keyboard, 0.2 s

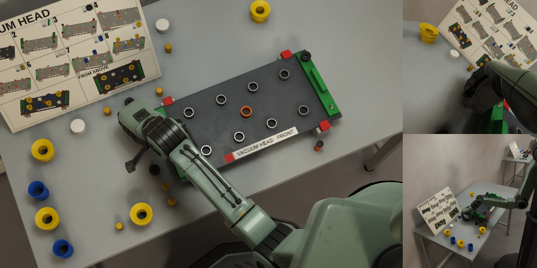R -153 1378 477, 0 100 0, -59 0 81, 18, tips 19 35 149, 31 73 150, 8 73 150, -13 50 71. Base. Camera 2245, 1 94 33, 100 -1 0

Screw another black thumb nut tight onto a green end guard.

> d1 r34 e1 x15 ring 0 1 -2
